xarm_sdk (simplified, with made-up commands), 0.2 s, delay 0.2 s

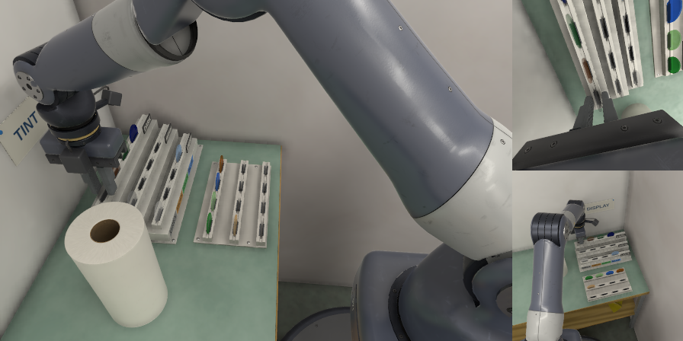R 601 -210 105, -1 1 -100, -100 1 1, 18. Base. Camera 317 182 563, 2 -71 -71, -100 -6 3
arm.set_servo_cartesian([601.1, -210.2, 105.2, 179.6, 0.3, -90.7])
arm.set_gripper_position(140)
base.move(0.0, 0.0, 0.0)

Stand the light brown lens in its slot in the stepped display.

arm.set_servo_cartesian([580.6, -209.9, 145.0, 179.6, 0.3, -90.7])
arm.set_gripper_position(177)
base.move(0.0, 0.1, 0.0)
